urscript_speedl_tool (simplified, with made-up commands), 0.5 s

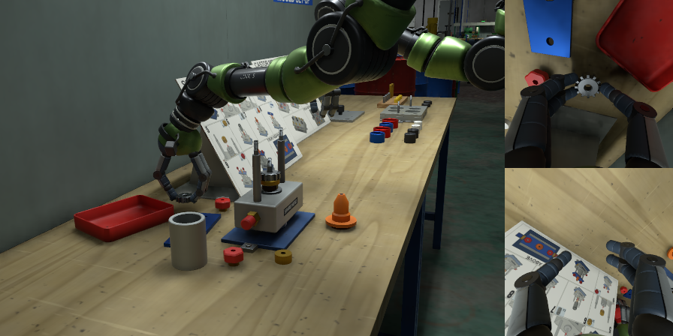R 161 191 1230, 0 100 -1, 34 -1 -94, 51, tips 0 -35 145, 12 33 147, -12 33 147. L -151 329 1014, 2 100 -1, -98 2 19, 31, tips 0 25 145, 12 -24 147, -12 -23 147. Base. Camera 365, -1 26 96, 100 3 0

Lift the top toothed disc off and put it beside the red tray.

right: speedl(in_tool([0.000, 0.000, 0.000, 0.00, 0.00, 0.00]), a=5)
right: rq_move(152)
right: set_thumb([0.000, 0.000, 0.000])
right: set_index([0.000, 0.000, 0.000])
right: set_middle([0.000, 0.000, 0.000])
left: speedl(in_tool([0.000, 0.002, 0.019, 0.00, 0.00, 0.00]), a=5)
left: rq_move(222)
left: set_thumb([0.000, 0.000, 0.000])
left: set_index([0.000, 0.000, 0.000])
left: set_middle([0.000, 0.000, 0.000])
set_base([0.000, 0.000, 0.000])
